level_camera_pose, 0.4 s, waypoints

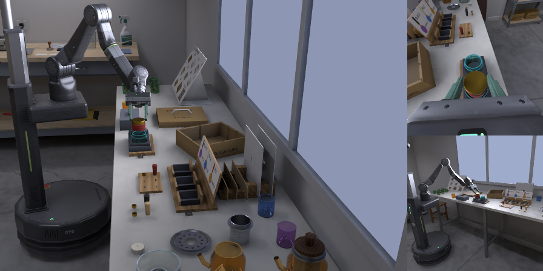R -273 664 1844, 8 66 -74, -99 -1 -12, 55. Base. Camera 784, 1 37 93, 100 -2 0
R432666711508566426401499488055 B500500500

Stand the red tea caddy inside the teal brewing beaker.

R431674711509567426401500488051
